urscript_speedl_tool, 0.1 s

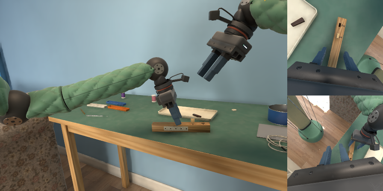R 170 89 542, -63 78 3, -23 -23 95, 26. L 110 277 693, 33 94 -7, -22 0 -98, 56. Camera 328, -2 24 97, 100 9 0

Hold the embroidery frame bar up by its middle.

speedl(in_tool([0.000, 0.000, 0.000, 0.00, 0.00, 0.00]), a=5) # right
rq_move(195) # right
speedl(in_tool([0.002, -0.003, 0.085, 0.00, 0.00, 0.00]), a=5) # left
rq_move(125) # left
